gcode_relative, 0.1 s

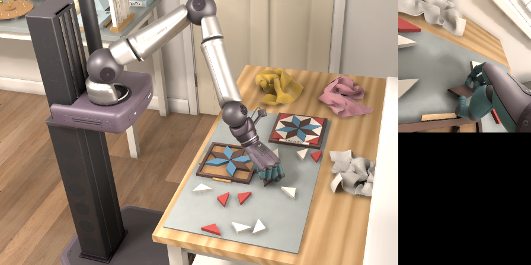R 598 -48 9, 0 0 -100, 92 -40 0, 15, tips 17 25 106, 17 67 108, 7 44 67, -10 41 60, -21 41 54. Base. Camera 891 -1338 1123, -30 76 -57, 94 32 -7

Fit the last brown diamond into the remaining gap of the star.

G91 G1 X-0.2 Y0.1 Z5.3 A0.0 B0.0 C0.0 S11.7
